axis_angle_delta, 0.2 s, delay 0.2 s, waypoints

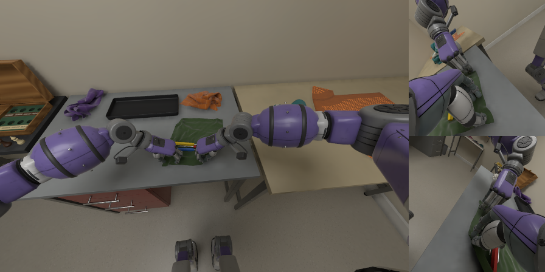R 387 -36 828, -1 0 -100, 13 99 0, 0, tips 15 48 123, 23 60 125, 6 55 124, -10 43 56. L 395 115 825, 0 0 -100, -2 100 0, 35, tips 15 -22 125, 24 -72 125, 6 -72 125, -10 -40 66. Base. Head -5 55. Camera 142 -6 1342, 57 -5 -82, -9 -100 0

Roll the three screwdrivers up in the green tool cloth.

right position: 0.0 0.0 0.0; rotation: 0.16 0.99 -0.02 0.5; gripper: 0.0; thumb: 0.3 2.1 -1.0; index: -0.2 -1.1 -0.4; middle: 0.0 -0.9 -0.5; ring: 0.0 -0.1 0.0
left position: -0.1 0.1 0.0; rotation: -0.20 0.95 -0.23 0.5; gripper: 3.6; thumb: 0.0 0.1 -0.1; index: 0.0 0.0 0.0; middle: 0.0 0.0 0.0; ring: 0.0 0.0 0.0
base: 0.0 0.0 0.0
